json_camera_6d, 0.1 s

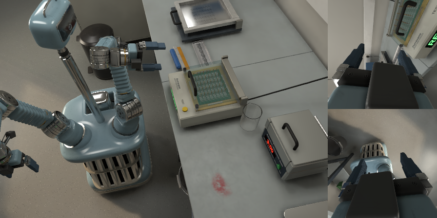R -544 239 1005, 10 57 82, -98 20 -2, 94. L -15 -199 997, 97 -6 23, -15 60 78, 94. Camera 1830, -10 -57 -81
{"right": {"position": [-0.544, 0.239, 1.005], "rotation": [0.180, 0.796, -0.578, -0.979, 0.203, -0.024], "gripper": 0.094}, "left": {"position": [-0.015, -0.199, 0.997], "rotation": [0.184, 0.796, -0.577, -0.152, 0.602, 0.784], "gripper": 0.094}}

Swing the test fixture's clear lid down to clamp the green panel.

{"done": true}
